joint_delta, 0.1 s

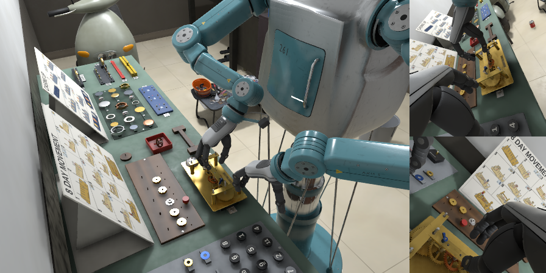R joints 66 13 -105 111 20 -93 107, 372 6 107, 5 0 -100, 100 0 5, 29, tips 15 25 124, 24 69 125, 7 69 125. L joints 38 65 -60 121 75 -48 -23, 352 202 137, 0 0 -100, -37 93 0, 96, tips 15 12 123, 24 -106 124, 7 -106 125. Torso joints 433. Base. Camera 692 640 717, -34 -73 -59, -89 45 -4

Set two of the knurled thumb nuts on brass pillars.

R502504500500500505496501t500500500i500501500m500501500 L502495500496499498500500t500498501i500504501m500502500
